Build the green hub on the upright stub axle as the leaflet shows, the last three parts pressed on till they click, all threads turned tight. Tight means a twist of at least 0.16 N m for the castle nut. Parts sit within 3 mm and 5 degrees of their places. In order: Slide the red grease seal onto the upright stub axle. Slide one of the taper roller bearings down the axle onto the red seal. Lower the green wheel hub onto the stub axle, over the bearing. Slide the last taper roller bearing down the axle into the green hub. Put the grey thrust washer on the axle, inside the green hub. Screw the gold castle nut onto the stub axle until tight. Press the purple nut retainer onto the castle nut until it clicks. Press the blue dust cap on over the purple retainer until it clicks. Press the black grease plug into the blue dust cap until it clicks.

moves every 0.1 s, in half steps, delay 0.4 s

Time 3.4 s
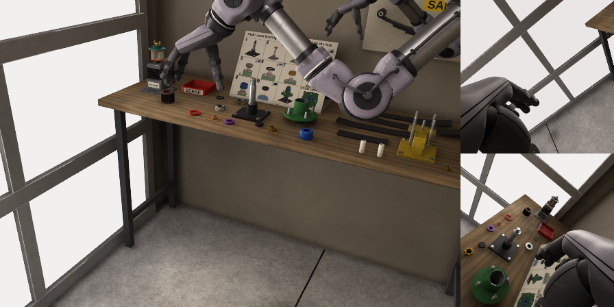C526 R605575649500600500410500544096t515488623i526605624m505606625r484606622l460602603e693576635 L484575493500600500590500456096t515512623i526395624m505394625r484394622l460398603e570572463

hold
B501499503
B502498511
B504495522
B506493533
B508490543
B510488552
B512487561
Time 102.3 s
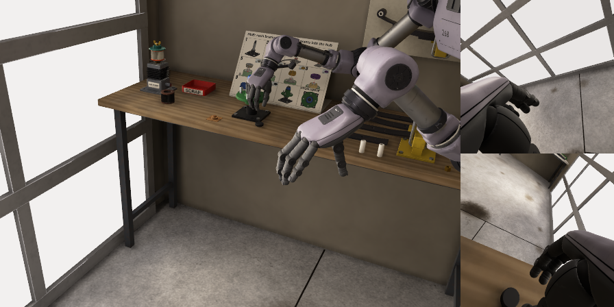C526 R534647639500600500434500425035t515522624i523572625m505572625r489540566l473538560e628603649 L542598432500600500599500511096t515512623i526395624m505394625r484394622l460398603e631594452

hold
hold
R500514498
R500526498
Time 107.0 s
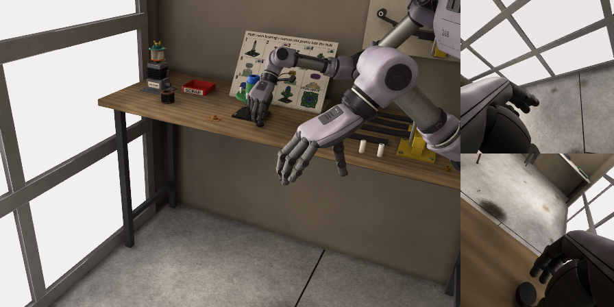C526 R535653638494600503451500413037t515521624i523573625m505573625r489540566l473538560e627604646 L542598432500600500599500511096t515512623i526395624m505394625r484394622l460398603e631594452

R498522496
R500514500
hold
hold
hold
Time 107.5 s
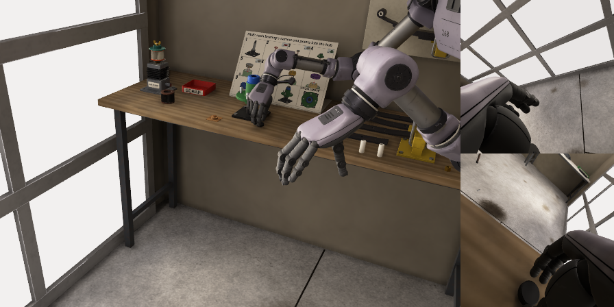C526 R535657638494600503451500413037t515521624i523573625m505573625r489540566l473538560e626604645 L542598432500600500599500511096t515512623i526395624m505394625r484394622l460398603e631594452

R500502500t500501500i500499500m500499500
R500504500t500505500i500495500m500496500
R500502500t500508500i499492500m500492500
Rt500510500i499489500m500490500
Rt500501500i500499500m500499500
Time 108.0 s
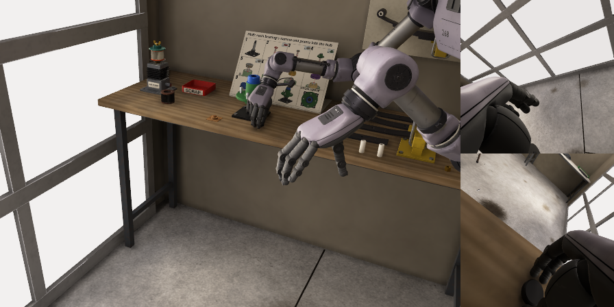C526 R535658638494600503451500413037t515521624i523573625m505572625r489540566l473538560e626604644 L542598432500600500599500511096t515512623i526395624m505394625r484394622l460398603e631594452

Rt501506499i500499499m500500499r500501498l500500498
Rt501511497i500497498m500498498r500500497
R502500502t501510497r500500497l500500497
R502486500t501510497i499493498m500493498r500500497
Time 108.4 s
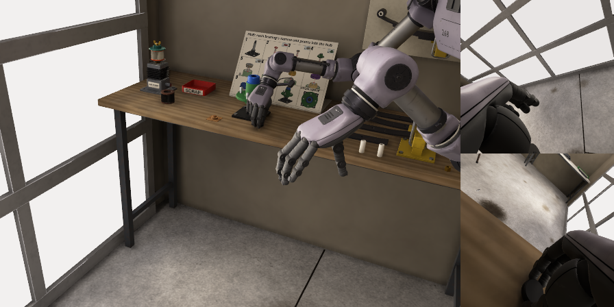C526 R535658637493600503451499413027t515525625i522567626m505567626r489540566l473538560e626604644 L542598432500600500599500511096t515512623i526395624m505394625r484394622l460398603e631594452

R500468500500498500500t501509498r500500497l500500498
R498440504r500500497l500500498
R497416510500498500500t501510498i500494499r500501497l500500498
R495402516
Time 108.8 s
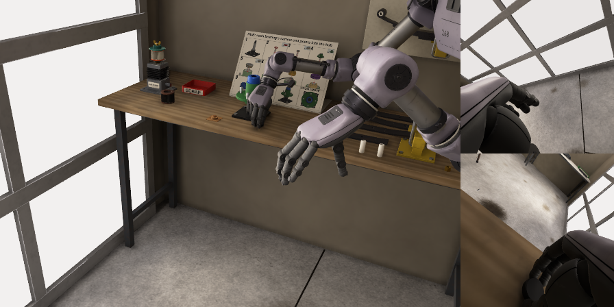C526 R535657638494600503451500413026t515527624i522568625m505568625r489540562l473538556e626604645 L542598432500600500599500511096t515512623i526395624m505394625r484394622l460398603e631594452

R495402518500498498500m500495499r500501498l500501498
R494398523500496500500
R492404527i500495499r500501498l500501498
R489410545500498500500
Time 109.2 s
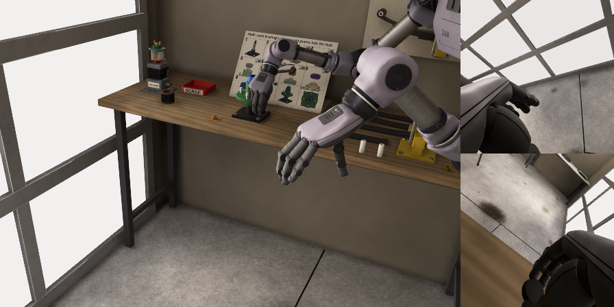C526 R535641640493600503452500412026t515526624i522567625m505567625r488541558l473538554e626600651 L542598432500600500599500511096t515512623i526395624m505394625r484394622l460398603e631594452

R486428563500498498500
R481456577498496498500m500495498r500501499l500501499
R480480584
R485498567500498500500
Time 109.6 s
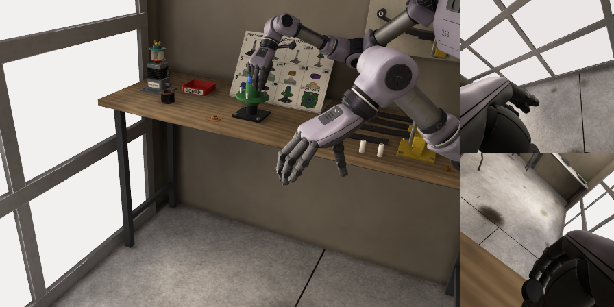C526 R533619646493600504454500411026t515527624i522568625m505567625r488542556l473539552e622591660 L542598432500600500599500511096t515512623i526395624m505394625r484394622l460398603e631594452

R491504541
R495506518
R498502506
hold
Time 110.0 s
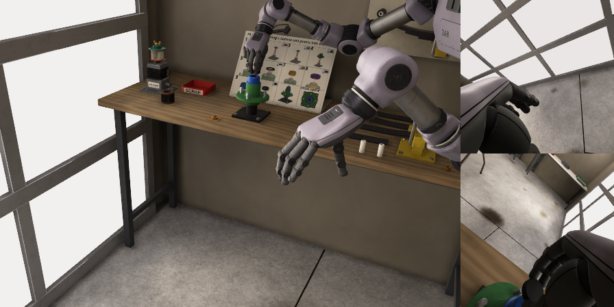C526 R529613663494600502456499410026t515527624i522568625m505567625r488543555l472540551e616582664 L542598432500600500599500511096t515512623i526395624m505394625r484394622l460398603e631594452

hold
R498508500
R498516500
R498516498
R500514500
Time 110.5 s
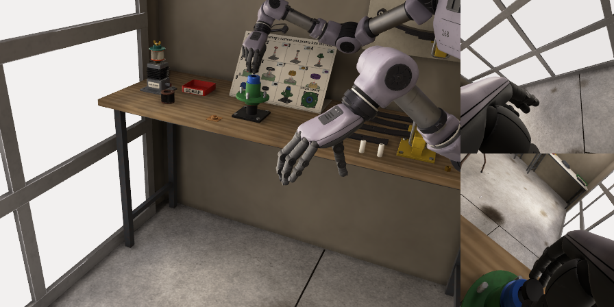C526 R529614665494600503456500410026t515527624i522568625m505567625r488543555l472540551e615581664 L542598432500600500599500511096t515512623i526395624m505394625r484394622l460398603e631594452

R500510500
R500506500
R500506500
hold
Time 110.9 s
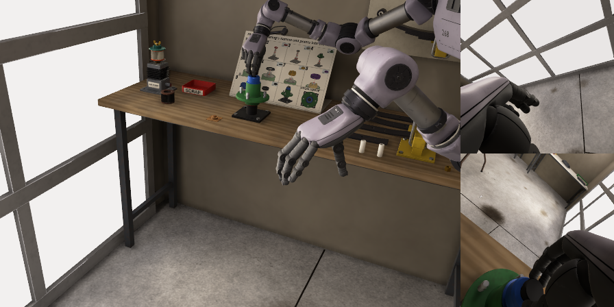C526 R528617665494600503456500410026t515527624i522568625m505567625r488543555l472540551e615582663 L542598432500600500599500511096t515512623i526395624m505394625r484394622l460398603e631594452

hold
Rt500506499i500498500m500497499
R500508500t500501500i500500501m500500501
Rt500499500i500501500m500501500
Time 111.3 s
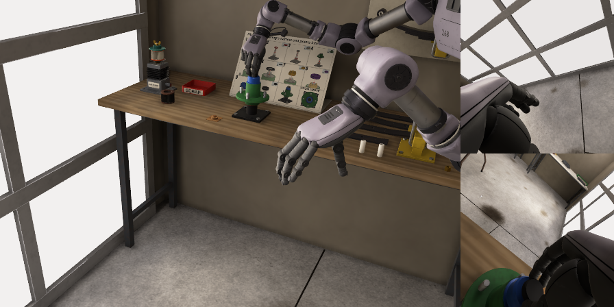C526 R528617665494600503456500410026t515526624i522567625m505567625r488543555l472540551e615582663 L542598432500600500599500511096t515512623i526395624m505394625r484394622l460398603e631594452

R500504500
R500490502497500492500i500502500m500501500
R498474502495500486500t500499500i500503500m500502500
R496474500t500495500i501505500m500505500r500500501
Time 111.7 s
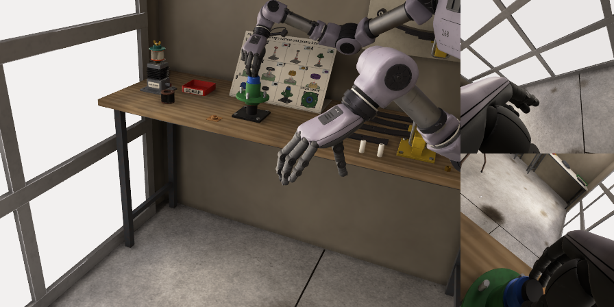C526 R528617665494600502456499410028t515525624i522567625m505567626r488543555l472540551e615582663 L542598432500600500599500511096t515512623i526395624m505394625r484394622l460398603e631594452

Rt500494500i501506500m500506500r500498505l500499504
Rt500496500i500504500r500499505l501498505
Rr500499505l501498506
R502500504r500499505l500499504
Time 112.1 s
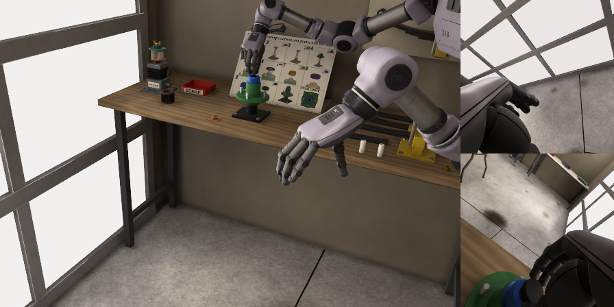C526 R528613665499600500456500410033t515523624i523571625m505570625r488543555l472540551e610579661 L542598432500600500599500511096t515512623i526395624m505394625r484394622l460398603e631594452

R512502523r500499505l500500503
R523508540
R522516531l500500501
R515524509
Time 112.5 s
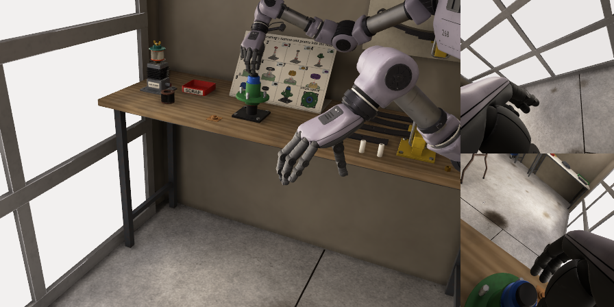C526 R529614665500600500456500410041t515519624i523575625m505575626r489541562l473537558e611579661 L542598432500600500599500511096t515512623i526395624m505394625r484394622l460398603e631594452

R512532497500500498500
R516540495
R516540497i500501501m500501501
R514536497i500502502m500502502
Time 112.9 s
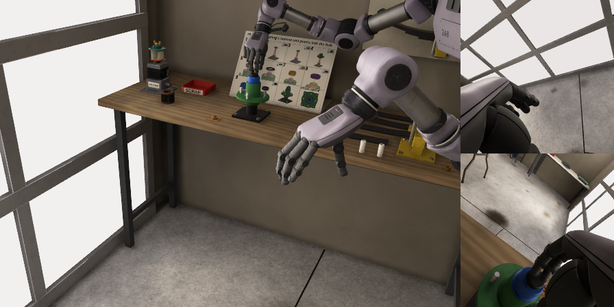C526 R532615671499600500456499410040t515519624i523574625m505574625r489541565l473538559e615579665 L542598432500600500599500511096t515512623i526395624m505394625r484394622l460398603e631594452

R508514501
R500494504
R498492500i500501501
hold
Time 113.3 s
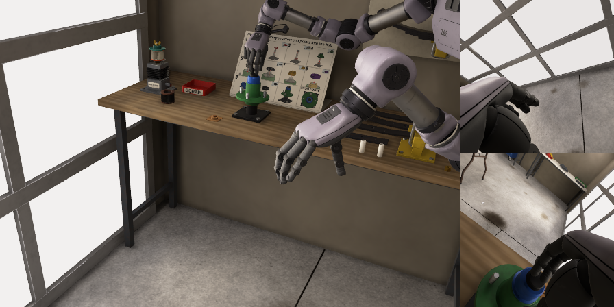C526 R532616670498600498456497410040t515519624i523574624m505574624r489541565l473538559e616579666 L541598433500600500599500511096t515512623i526395624m505394625r484394622l460398603e631594452

R498496500i500499500
Rm500499499
R500496500t500499500i500500499m500500499
R500482500t500495500i500504499m500504499
